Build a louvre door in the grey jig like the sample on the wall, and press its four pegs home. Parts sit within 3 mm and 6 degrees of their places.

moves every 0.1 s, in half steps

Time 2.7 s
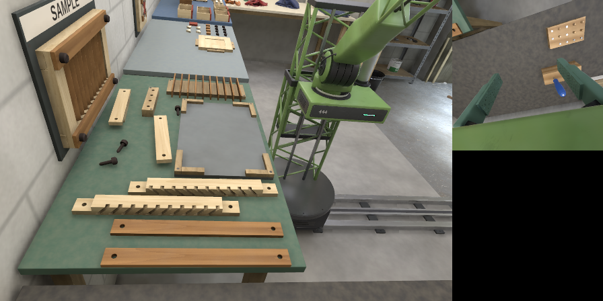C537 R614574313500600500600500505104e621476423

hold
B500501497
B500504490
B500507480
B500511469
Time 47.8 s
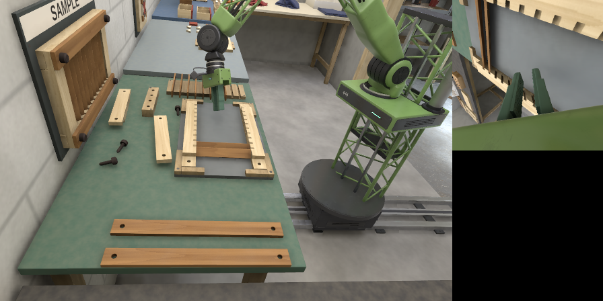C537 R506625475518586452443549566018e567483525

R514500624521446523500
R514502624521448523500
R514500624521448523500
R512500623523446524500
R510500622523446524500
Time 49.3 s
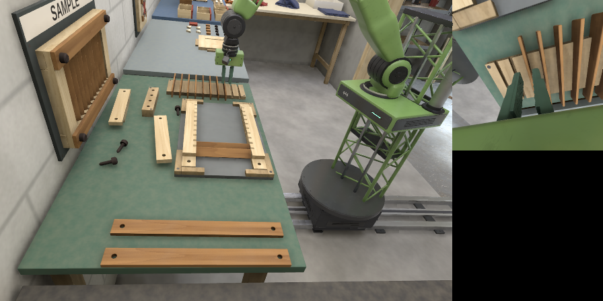C537 R512628539500600500400500493018e576469547

R500546500502500501500
R500552500
R502538501
R500520500
hold
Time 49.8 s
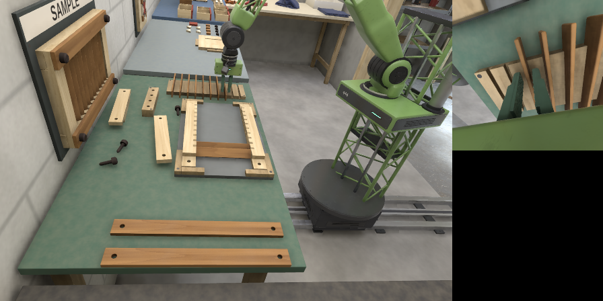C537 R512638539500600500400500493018e570475546

R500500500
R500500500500500500482
hold
hold
hold
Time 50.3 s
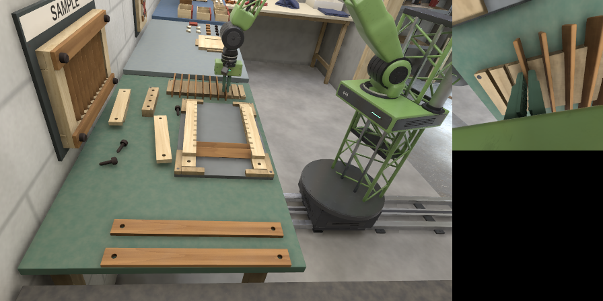C537 R512638539500600500400500493006e570475546

hold
hold
hold
hold
R500478500
R501454498498502499500
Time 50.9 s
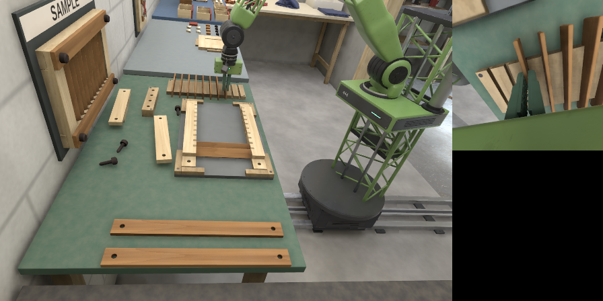C537 R512635539500600500400500493005e571474546

R501434486497508497500
R498434467494516493500
R495450436490528487500
R492472411484540481500
R490484399481546477500
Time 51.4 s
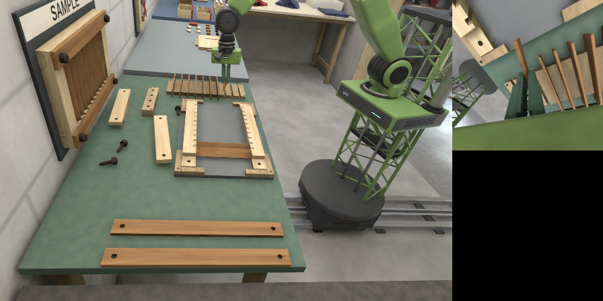C537 R510622523510599490402512518005e577469542

R491484398480548479500
R490486395480548479500
R488492394480548479500
R487494396480548479500
R487494396480548479500
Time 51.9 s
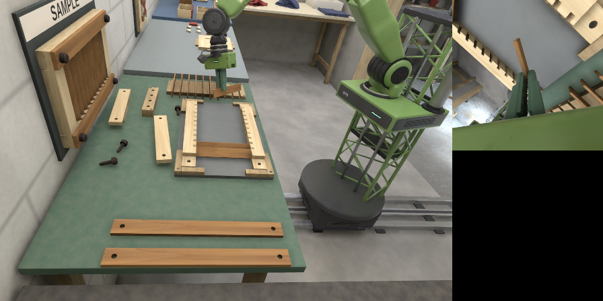C537 R508619495519592466423535554005e572475534

R487498396480548479500
R485502395480548479500
R485506397480550479500
R483508396480550479500
R482508398480548479500
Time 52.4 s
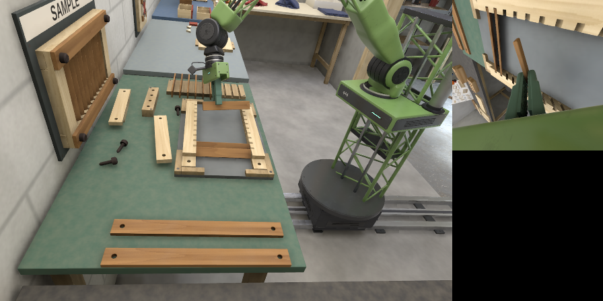C537 R503620467515581443462558572005e568482525

R481510400480548479500
R483516407481544482500
R485520419484538485500
R490532442491526490500
R496536466496514494500
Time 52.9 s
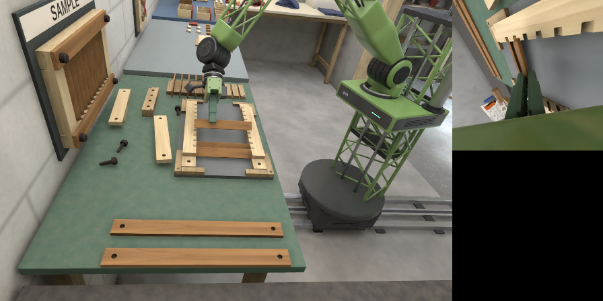C537 R500625446506571430494570571005e564489515

R499524487
hold
hold
hold
R500508500
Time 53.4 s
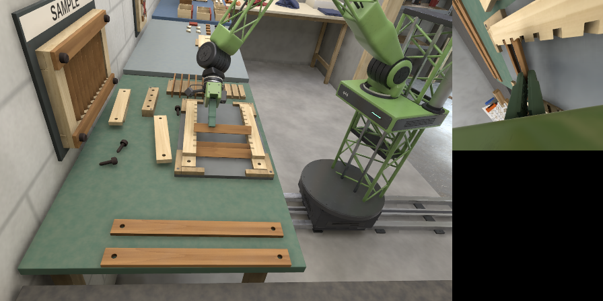C537 R500627445505571430496571571005e563491514

R501514498
R501516498
R502512501
R500508500
R497506501
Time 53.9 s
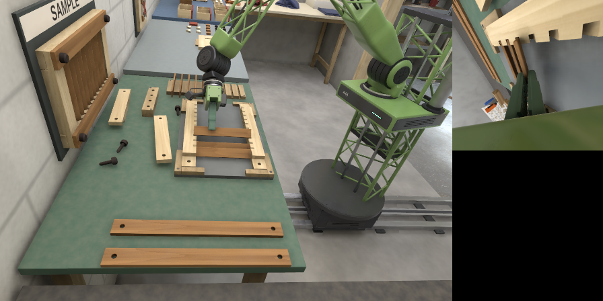C537 R500630444505570429495571570005e562493513

R497506501502500501500
R500506500
R500510496
R499514491
R501518487
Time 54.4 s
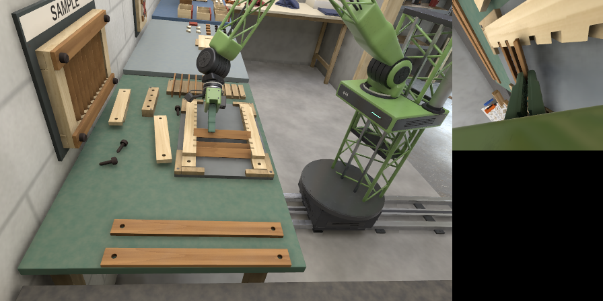C537 R500632443505570429495571570005e561494512

R502522484
R503522482
R502520484
R500514489
R500510494
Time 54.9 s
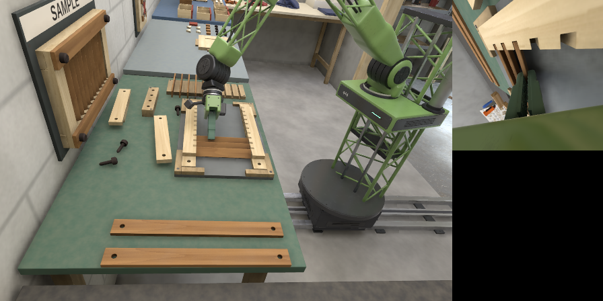C537 R500636439505571429495571571005e560497509

hold
hold
R500500500
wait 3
R500500500500500500510
R500500500500500500509
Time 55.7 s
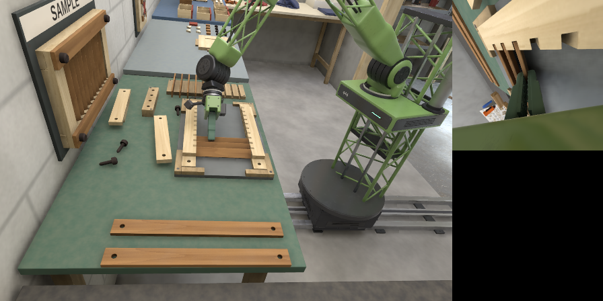C537 R500636439505571430495571571008e560497508

hold
hold
hold
R500486511
R498468527500500500503
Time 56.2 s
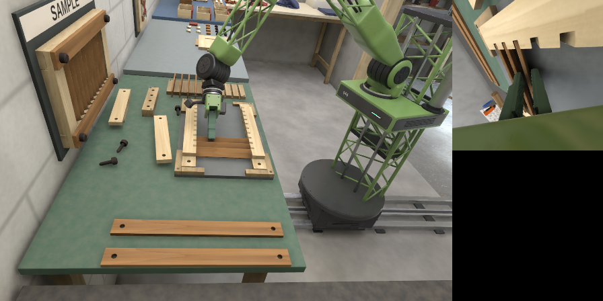C537 R500634440505571430495571571015e561497509

R499452551503492503500
R501452574508482507500
R504466594512470513500
R508486604516456519500
R509500609519448523500
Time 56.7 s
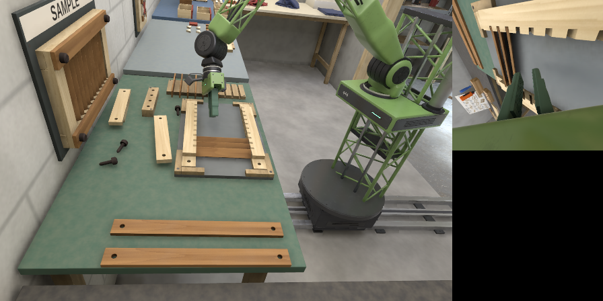C537 R501625463513579439468561572018e564487521

R508502611521448523500
R507502612522448521500
R507502612522446521500
R505500612521446523500
R505500612521448523500
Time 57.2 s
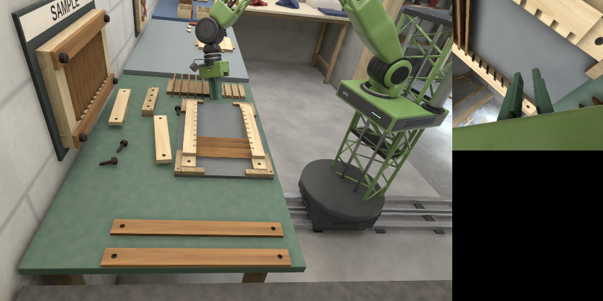C537 R503625494518591464425537555018e566482532

R503502613521448523500
R503500613521448523500
R503498613523448524500
R501500612524448522500
R499500607522448521500
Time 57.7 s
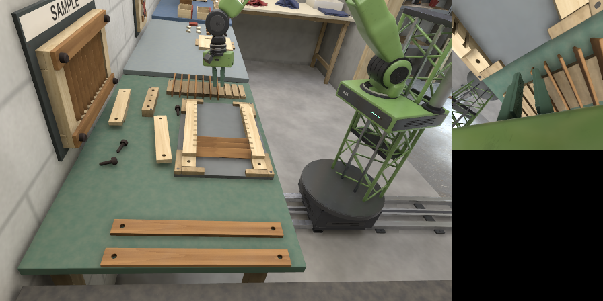C537 R504625524509599489402511517018e571475541

R497500600520452521500
R499510575515464517500
R499524547509478510500
R498522521505488504500
R500508506
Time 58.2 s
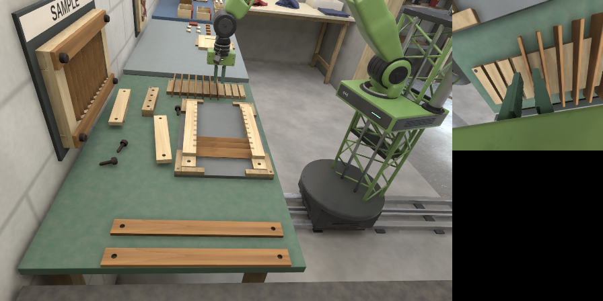C537 R504628538500600499400500493018e573473547

hold
R500500500502500501500
hold
hold
R500524500
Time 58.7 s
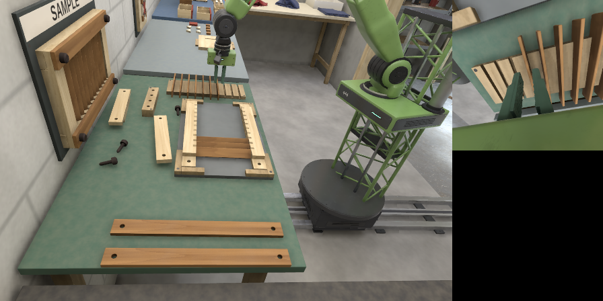C537 R504629538500600500400500493018e573473546

R500546500
R500550500
R500538500
R500520500
hold
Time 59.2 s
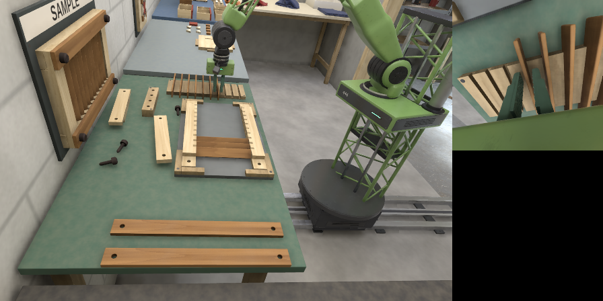C537 R504638538500600500400500493018e567479546

R502500501
R500500500500500500482
hold
R500500500
hold
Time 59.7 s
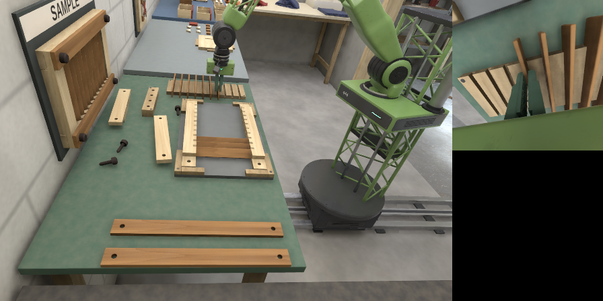C537 R504638538500600500400500493005e567479546

hold
hold
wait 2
R500476500
R501450496498502499500
R502434477495512496500
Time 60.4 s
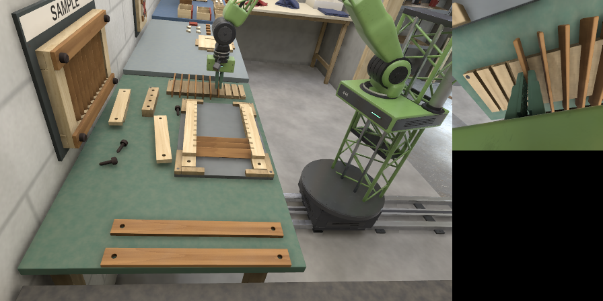C537 R504633538500600500400500494005e570475546

R499438454491524490500
R499462426485536483500
R500486408481546477500
R499498399479552477500
R498498396479552477500
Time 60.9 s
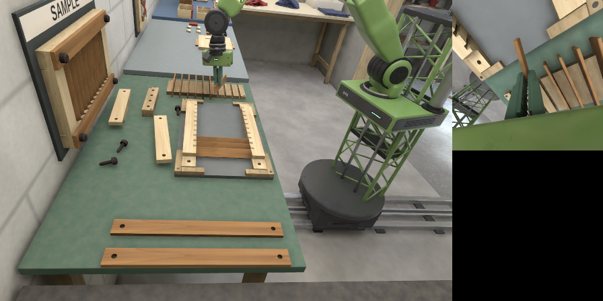C537 R504624518513598484405517528005e571475540

R498498396479552477500
R496498395479552477500
R496496395479552477500
R496498395479554477500
R493498396478554479500
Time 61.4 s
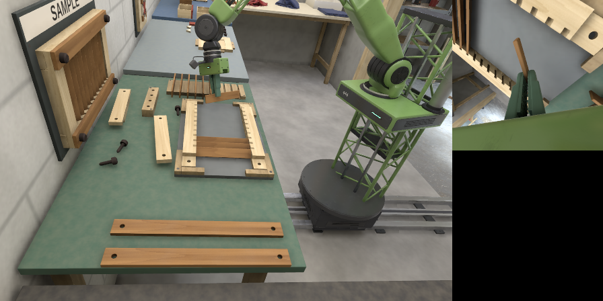C537 R503623490519589459435543562005e566481533

R492496396478552479500
R491496398476552478500
R488498399479552477500
R489498403480552479500
R489504412481546482500
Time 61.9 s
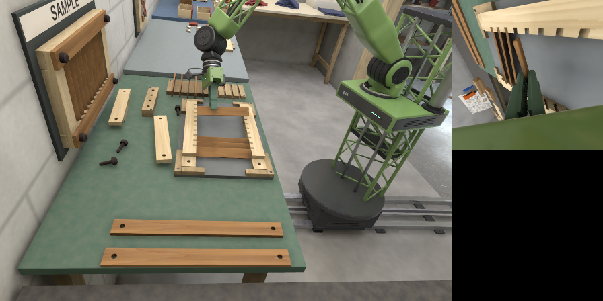C537 R500622462510576435480565573005e565486524

R495520436488532487500
R496536462494516493500
R498526482496506499500
hold
R502500501
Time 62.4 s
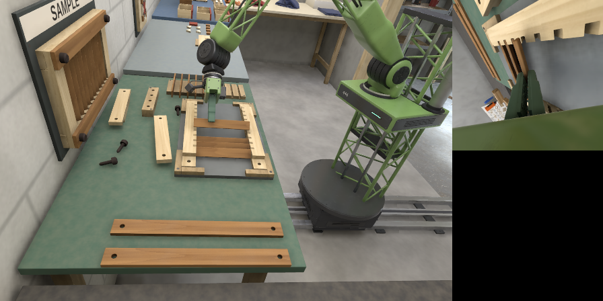C537 R499627452504571429495571570005e563490518

hold
hold
hold
R500508500
R503514499
R503516499
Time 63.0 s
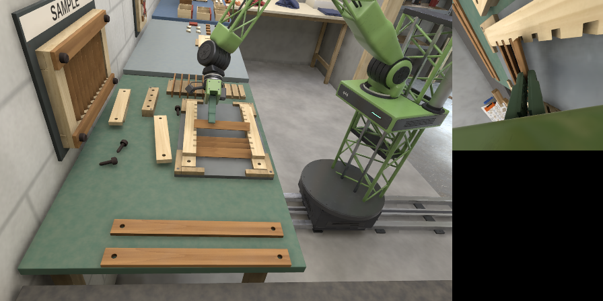C537 R499629452504571429495571571005e562491518

R500514500
R496508499
R496506500
R497504501
R500504500
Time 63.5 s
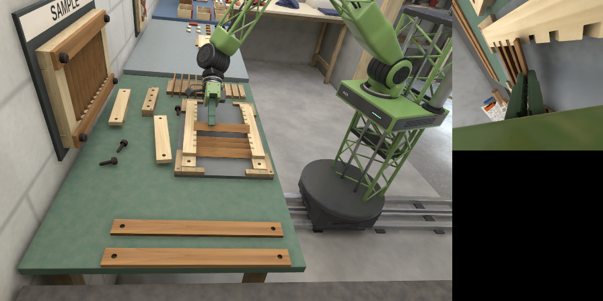C537 R499630452505570429495571570005e561492518

R501508496
R501514492
R501518486
R500520483
R500520483
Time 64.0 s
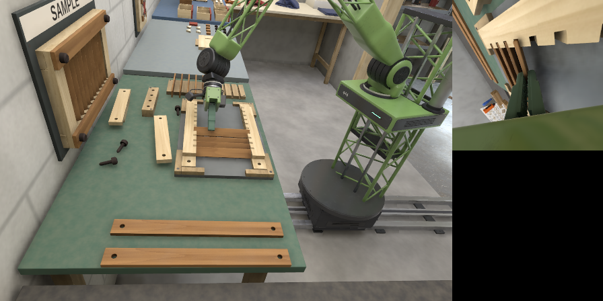C537 R499634448504571429495571570005e560494515

R500518485
R500514489
R500508494
R501504498
hold
hold
R500500500
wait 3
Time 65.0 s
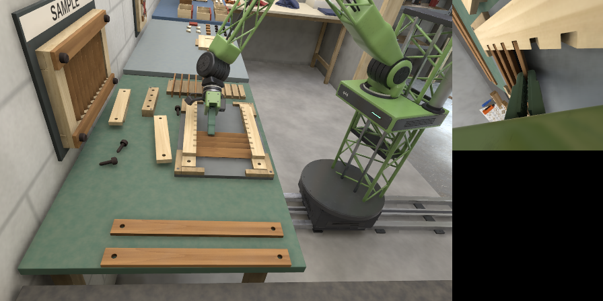C537 R500636446505571429495571571005e559496513

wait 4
R500500500500500500510
R500500500500500500509
hold
hold
R499496502
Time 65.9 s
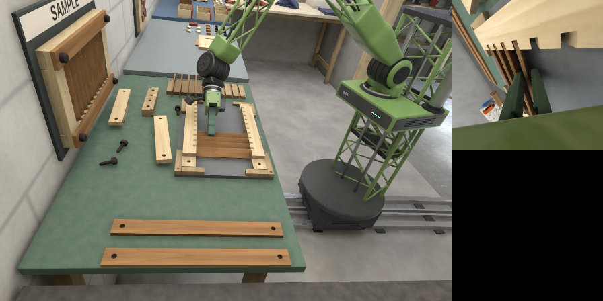C537 R500636446505571429495571571015e559496513

R499480514
R498462533502498501503
R499452558505490504500
R498454577507478509500
R498472592513464516500
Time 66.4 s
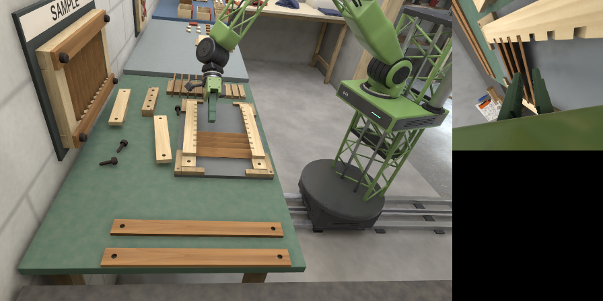C537 R499626458507573432487568572018e563489521

R501492597518452520500
R500502599522448521500
R498502603521448523500
R498502603521448523500
R498502603521448523500
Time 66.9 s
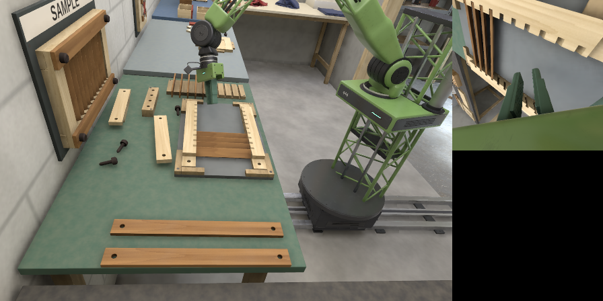C537 R499625485518586453442548566018e564485531

R497502602521448523500
R494502603521448523500
R494502603522448521500
R492500602522446521500
R492498602523446524500
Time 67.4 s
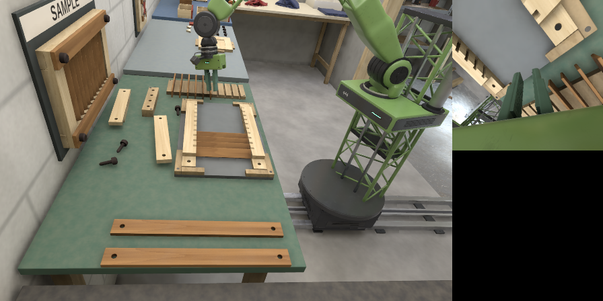C537 R498625513515596478409522535018e566480539

R492498602521448523500
R491498595519452523500
R490504584518456520500
R494514560514468514500
R497524535510480508500
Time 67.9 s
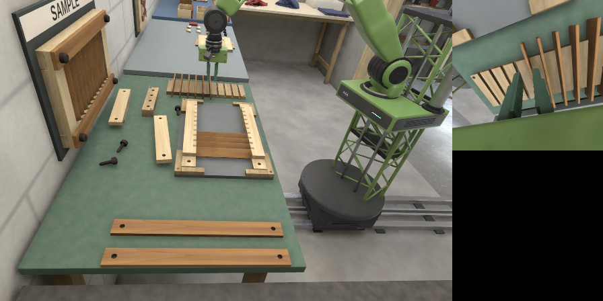C537 R496626536502600498400502497018e570475546

R496520516
hold
R500500500
hold
hold
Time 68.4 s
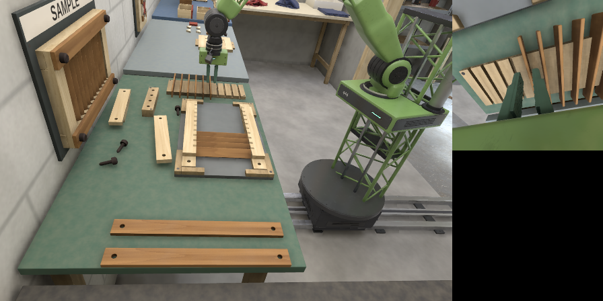C537 R496628538500600500400500493018e569476546

R500504500
R500522500
R500542500
R500548500
R499540502499500502500
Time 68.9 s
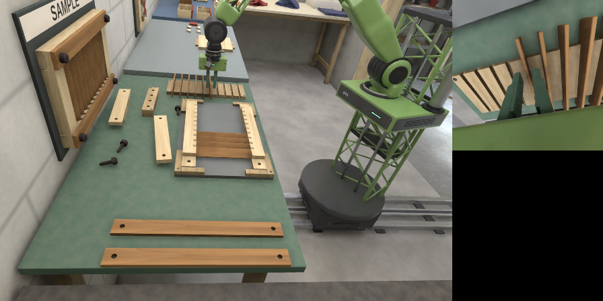C537 R496636538501600500400501493018e565480546

R499520502
R500506500
hold
R500500500500500500482
hold
